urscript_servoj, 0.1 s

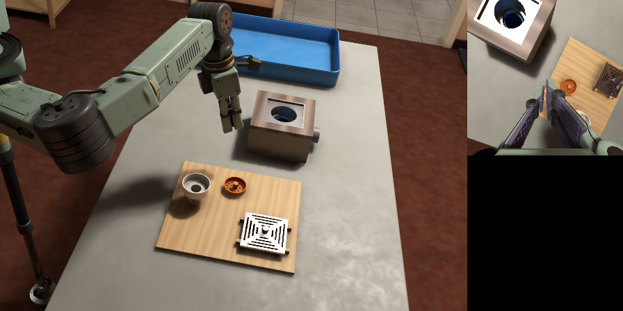R joints 44 110 -75 114 -80 89 46, 688 132 133, 26 2 -96, 45 -89 10, 4. Torso joints 577. Base. Camera 770 -752 834, -6 74 -67, 98 17 10
servoj([0.7648, 1.9192, -1.3133, 1.9855, -1.3965, 1.5515, 0.7961])
rq_move(247)
set_torso([0.577])
set_base([0.000, 0.000, 0.0000])

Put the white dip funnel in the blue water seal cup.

servoj([0.9435, 1.8994, -1.2313, 2.1797, -1.4230, 1.5352, 0.8963])
rq_move(240)
